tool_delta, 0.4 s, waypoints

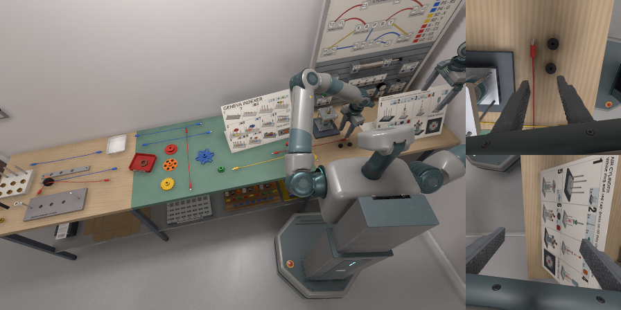R 902 846 880, 0 100 0, -2 0 100, 128. L 553 1076 879, 0 100 0, 35 0 -94, 46. Base. Camera 1192, -7 82 57, 100 8 0

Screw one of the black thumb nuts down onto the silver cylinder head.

R500500500 L501519542499499468497 B500500500
